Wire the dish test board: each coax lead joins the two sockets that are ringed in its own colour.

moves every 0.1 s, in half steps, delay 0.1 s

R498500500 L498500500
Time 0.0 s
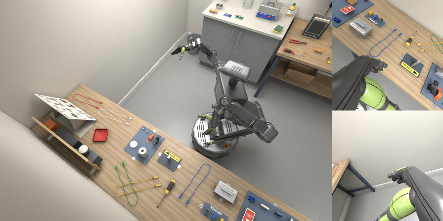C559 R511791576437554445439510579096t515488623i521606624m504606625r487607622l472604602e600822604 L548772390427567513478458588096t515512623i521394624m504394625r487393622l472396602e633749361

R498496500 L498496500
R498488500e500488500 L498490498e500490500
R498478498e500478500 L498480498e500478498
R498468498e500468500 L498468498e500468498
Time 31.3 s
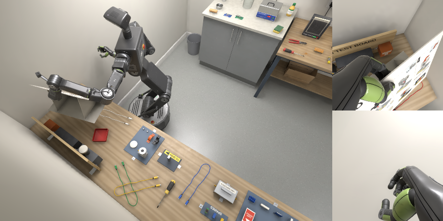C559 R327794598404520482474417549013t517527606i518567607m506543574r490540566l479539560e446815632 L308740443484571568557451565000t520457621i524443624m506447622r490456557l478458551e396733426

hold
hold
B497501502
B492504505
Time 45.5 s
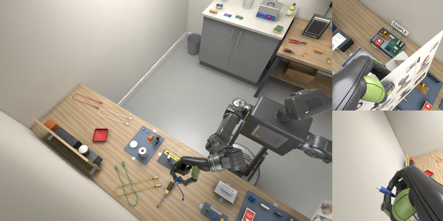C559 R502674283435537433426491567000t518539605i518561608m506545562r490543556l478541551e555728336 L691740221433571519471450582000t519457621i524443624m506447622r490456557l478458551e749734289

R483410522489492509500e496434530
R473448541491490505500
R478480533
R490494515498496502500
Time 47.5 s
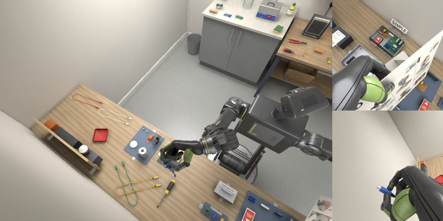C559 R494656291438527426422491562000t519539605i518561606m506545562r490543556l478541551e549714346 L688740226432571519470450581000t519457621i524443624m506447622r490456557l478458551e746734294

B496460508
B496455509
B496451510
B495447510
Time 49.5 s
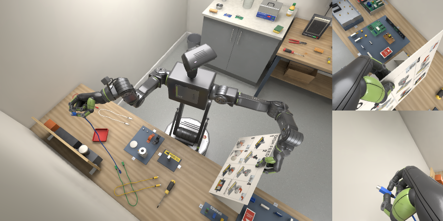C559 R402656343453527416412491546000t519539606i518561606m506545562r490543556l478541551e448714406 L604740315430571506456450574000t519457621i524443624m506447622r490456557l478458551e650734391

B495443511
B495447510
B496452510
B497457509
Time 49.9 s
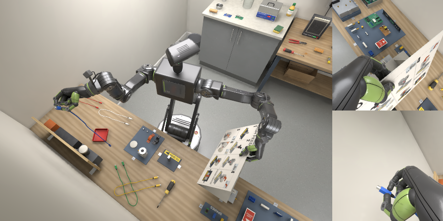C559 R385656350456527414410492543000t519539606i518561606m506545562r490543556l478541551e428714415 L588740329430571504453450573000t519457621i524443624m506447622r490456557l478458551e631734407

B497463507
B497469506
B497474505
B498479504
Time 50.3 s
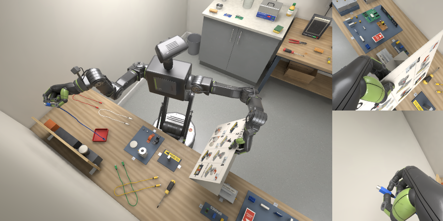C559 R373657355458527413409492541000t519539606i518561606m506545562r490543556l478541551e415714421 L577740338430571502451450572000t519457621i524443624m506447622r490456557l478458551e617734418

B499486503
B499492502
hold
hold
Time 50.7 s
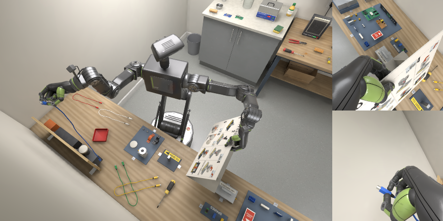C559 R369657356459527413409492541000t519539606i518561606m506545562r490543556l478541551e409714423 L573740341430571501451450572000t519457621i524443624m506447622r490456557l478458551e612734422

hold
hold
hold
hold
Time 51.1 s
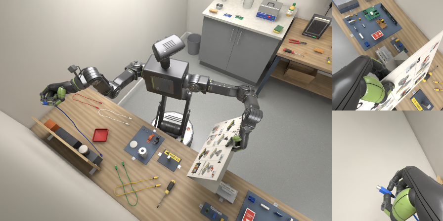C559 R370656356459527413409491541000t519539606i518561606m506545562r490543556l478541551e409714423 L574740341430571502451450571000t519457621i524443624m506447622r490456557l478458551e612734422

hold
Li496520490
hold
hold
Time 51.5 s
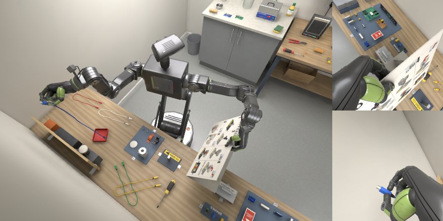C559 R370656356459527413409491541000t519539606i518561606m506545562r490543556l478541551e409714423 L573740341430571501451450572000t519456621i521443623m506447622r490456557l478458551e612734422

Lt500457466i499523488m498519487
hold
hold
Li497522489m498519488
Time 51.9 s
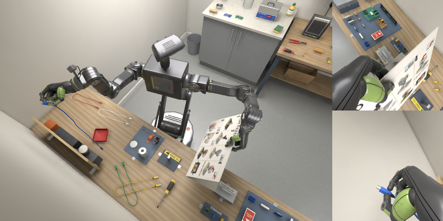C559 R370656356459527413409491541000t519539606i518561606m506545562r490543556l478541551e409714423 L573740341430571502451450572000t519456621i522443624m506446622r490456557l478458551e612734422

hold
Lt500456465i496520490
hold
R488502517502498500500 Li495519491m498520487
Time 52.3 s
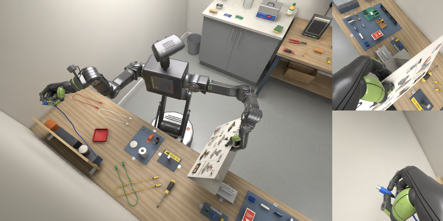C559 R370656356459527413409491541000t519539606i518561606m506545562r490543556l478541551e409714423 L573740341430571502451450572000t518457621i524444623m506446622r490456557l478458551e612734422

R468508542506496499500
R445514568510492499500t503527475i507470478
R426520591512490500500 Lt501454463i492515493m498519487
R414524604514488500500 Li491512494
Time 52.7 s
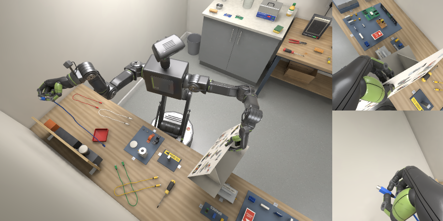C559 R362659366462532413407489536000t518539606i518561606m506545562r490543556l478541551e403718424 L573740341430571502451450571000t518459622i529446623m506446622r490456557l478458551e612734422

R412524610516488500500 Li492514493
R416524606516488500500e429520548 Li494518491m498520487
R418524605516488502500 Lt502456465i496521490
R416524606516488502500
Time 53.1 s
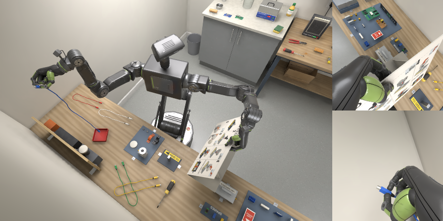C559 R344665389470541414405486527000t518540606i518561607m506545562r490543556l478541551e387724433 L573740341430571502451450572000t516457622i525443624m506446622r490456556l478458551e612734422

R414522608516488502500 Lt503455464i495518491
R414524606516490502500
R414524608514490502500
R414524608514490502500
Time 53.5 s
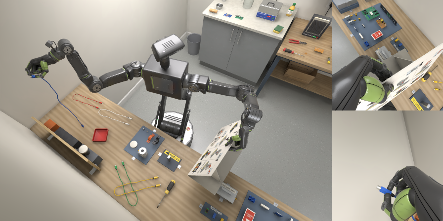C559 R326671411476551417403481516000t518540606i518561607m506545562r490543556l478541551e375726445 L573740341430571502451450572000t516458622i525445623m506446622r490456556l478458551e612734422

R416524606514490504500
R416524606516490504500i507470476
R414524608516490504500
R421530603514492504500
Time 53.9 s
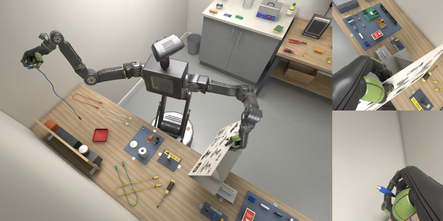C559 R308676434482559421403478506000t518540605i518561607m506545562r490543556l478541551e366725460 L573740341430571502451450572000t516458622i525445623m506446622r490456556l478458551e612734422

R434546592516494502500 Lt504454463
R466566558517500496500
R520588504516508488500
R553592466514514484500t503525477i507469475
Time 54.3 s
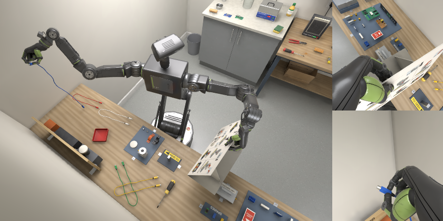C559 R297689450485567428402479501000t518540605i518562607m506545562r490543556l478541551e361727473 L573740342430571502451450572000t516458622i525445623m506446622r490456556l478458551e612734422

R556580459512512485500
R549564466510510487500e501562490 Le500496500
R546562472508510487500e488560551
R553578466508510483500t504524479i508469473e480562610
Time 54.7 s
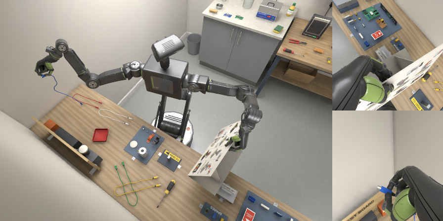C559 R308706442485574435401488509000t517541604i518562608m506545562r490543556l478541551e361744468 L573740341430571502451450571000t516458622i525445623m506446622r490456556l478458551e612734422

R564598460511512479500e486552623
R571608452513512477500e496532598
R571606448511512479500e501518571 Lt505454463i494518491
R569606448509512479500e502510547
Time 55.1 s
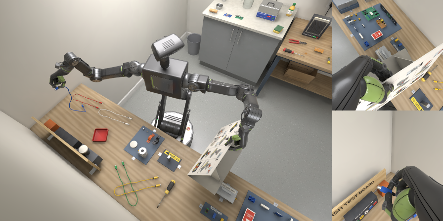C559 R322727433490581442402500518000t517541604i518562608m506545562r490543556l478541551e358754491 L573740342430571501451450572000t516458622i526445623m506446622r490456556l478458551e612734422

R571606450509510477500e502506532
R569606452509510477500t504524481i508468472e500498516 Lt505453462m498519488
R568604454509510479500e499494508
R566604456507510479500e499496496
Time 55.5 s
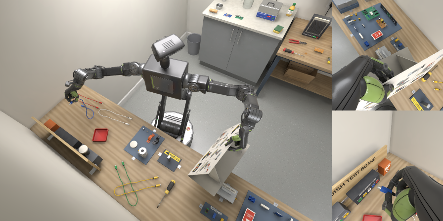C559 R338750422498585448405514527000t517541604i518563608m506545562r490543556l478541551e359756498 L573740341430571502451450571000t516459622i528446623m506446622r490456556l478458551e612733422

R566604456507510479500e500500486 Lt507453461m498520487
R566604456505510478500e499502478
R566604454505508478500e500508470
R566606456505508478500e503524460 Li491518490m498519488
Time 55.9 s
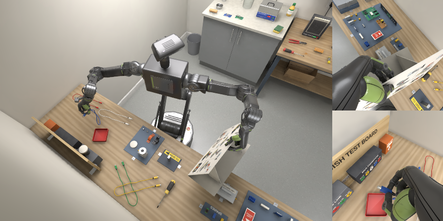C559 R352773411508587452410527535000t517541604i518563608m506545562r490543556l478541551e358755495 L573740341430571502451450571000t516459622i529446623m506446622r490456556l478458551e612733422

R566604456505508478500
R566604456504508480500t504523482i508468471
R566606454503506480500 Lt507454462m498520487
R566604456501506480500
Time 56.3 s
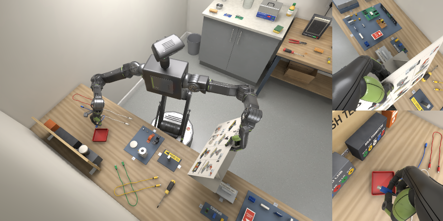C559 R368796401518587454417539541000t517541604i518562608m506545562r490543556l478541551e360763485 L573740341430571502451450571000t516457621i522444623m506446622r490456556l478458551e612733422

R562600459500506482500
R551582466502506486500
R537562476501504490500
R520532488499502494500
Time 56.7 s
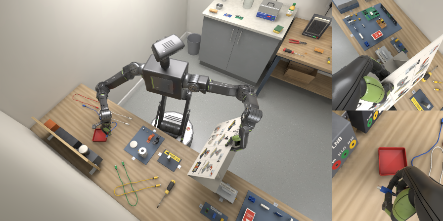C559 R380816392527585454425548545000t517541604i518562608m506545562r490543556l478541551e366776476 L573740341430571502451450572000t517457621i521444623m506446622r490456556l478458551e612734422

hold
hold
Rt503523483i508468470
hold
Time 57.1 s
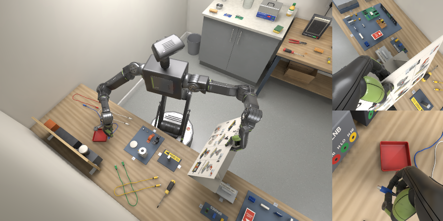C559 R382819391528584453426550545000t517541604i518562608m506545562r490543556l478541551e368778474 L573740341430571501451450572000t517457621i521444623m506446622r490456556l478458551e612734422

hold
R498498502
R498498500
hold
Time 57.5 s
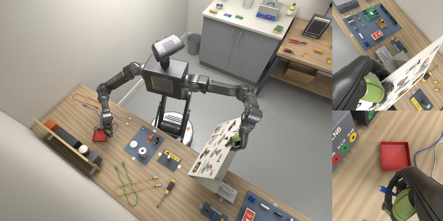C559 R382819391528584454426550545000t517541604i518562608m506545562r490543556l478541551e368778474 L573740341430571502451450572000t517457621i521444623m506446622r490456556l478458551e612734422

hold
Rt503523484i508469469
Li498519491
R493504489
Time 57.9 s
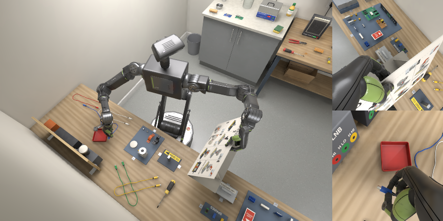C559 R382819391528584454426550545000t517541604i518562608m506545562r490543556l478541551e368778474 L573740341430571502451450572000t517457621i522444623m506446622r490456556l478458551e612734422

R486514466
R481522445500498500500e516502456
R478526431
R478528431t503522485
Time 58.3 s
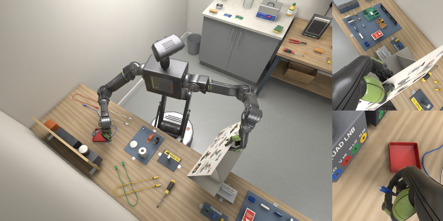C559 R379823382529584454425550544000t517541604i518563608m506545562r490543556l478541551e370779469 L573740341430571502451450572000t518458622i527445623m507446622r490456557l478458551e612734422

R481524443498498500500
R485516462
R492504485
R498498500
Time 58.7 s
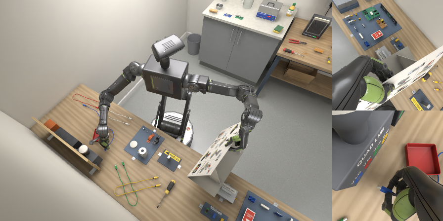C559 R376828370530584454425550543000t517541604i518563607m506545562r490543556l478541551e375780458 L573740341430571502451450571000t518458622i527445623m507446622r490456557l478458551e612734422

hold
Lt506453461r500501499
R495496491500504500500
R487492474500510500500
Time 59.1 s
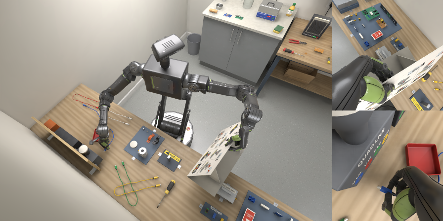C559 R376827370529584454425550543000t517541604i518563607m506545562r490543556l478541551e375780458 L573740341430571502451450572000t518458622i527445623m507446622r490456557l478458551e612734422

R482488464500512500500
R480490463500510500500
R481494471
R486496482t503522486i508469469 Lt506453460i492519490
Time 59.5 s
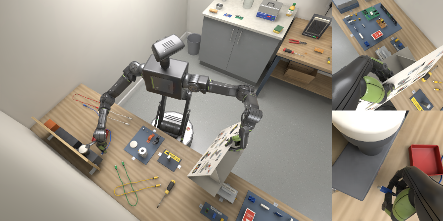C559 R372826362526584452429550549000t517541604i518563607m506545562r490543556l478541551e379778451 L573740341430571502451450571000t518458622i527445623m507446622r490456557l478458551e612734422

R491496491
R493498495
R493496495
R495496495t504523484i508469471
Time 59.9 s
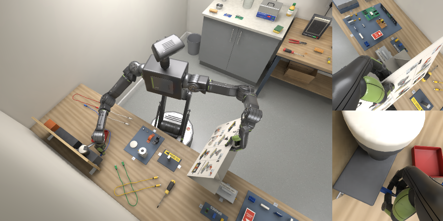C559 R370826360526584452429550549000t517540605i518562606m506545562r490543556l478541551e380777447 L573740341430571502451450572000t518457621i524444623m506446622r490456556l478458551e612734422

R495494493
R493494491
hold
hold
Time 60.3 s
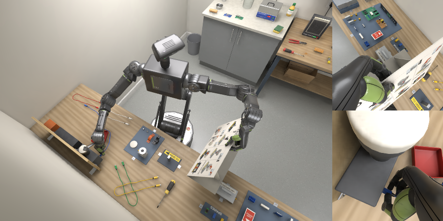C559 R370826359526584453429550549000t517540605i518562606m506545562r490543556l478541551e381776446 L573740342430571502451450572000t518457621i524444623m506446622r490456557l478458551e612734422

hold
hold
hold
R498494498t502513493i504481488
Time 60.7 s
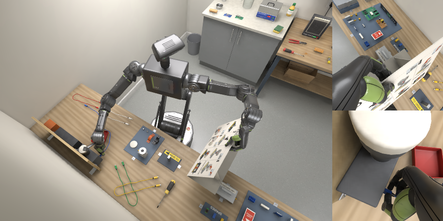C559 R370826359526584453429550549000t517540605i518562606m506545562r490543556l478541551e381776446 L573740341430571502451450572000t518457621i524444623m506446622r490456557l478458551e612733422

R498496500t500499500i500499500
R501496506t500498500i500502500
R504500513t500497501i500503500
R511506528500498498500
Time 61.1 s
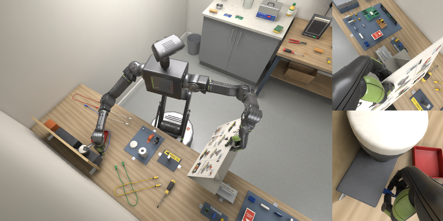C559 R370826360526584452429550549001t517538606i518563606m506545562r490543556l478541551e381776447 L573740341430571502451450571000t518457621i524444623m506446622r490456557l478458551e612733422

R515510538500496498500t500499500e482508532
R508506531t500498499i500499500m500500501
Rt500496500m500499504r500498503l500499503
Rt500494501i500500501m500498507r500497504
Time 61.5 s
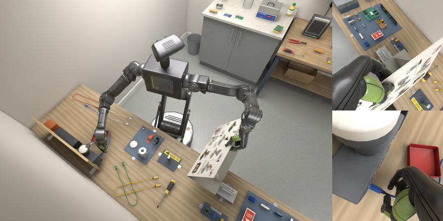C559 R372827365527584452428550548004t517536606i518564606m506545563r490543556l478541551e378778452 L573740341430571501451450572000t518457621i524444623m506446622r490456557l478458551e612734422

R500500500t500495501m500498508r500498507l501498506
Rm500500506
Rm500501504r500500504l500500503
Rt500499500m500501503r500500502l500500502
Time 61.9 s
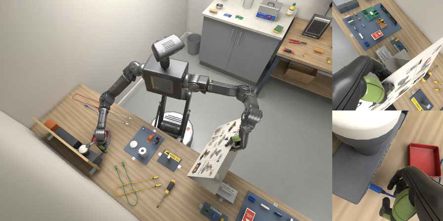C559 R372828365527584453428550548008t517530607i518564607m506543572r490540564l479539557e378778452 L573740341430571502451450571000t518457621i524444623m506446622r490456557l478458551e612734422

R498498500m500500502r500500502l500500502
Rt500505500i500495501
hold
R500498502i500495500
